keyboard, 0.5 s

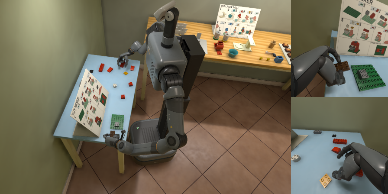R -118 1270 1355, -10 82 -56, -96 7 28, 28, tips 17 15 124, 26 77 125, 6 44 75, -13 40 67. L -139 1281 650, 2 67 74, 99 -14 10, 14, tips 17 -24 108, 26 -66 110, 6 -45 64, -14 -43 57. Base. Camera 1328, 6 79 62, 100 -7 0

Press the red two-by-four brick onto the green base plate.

R> f12 w59 e8 L> x14
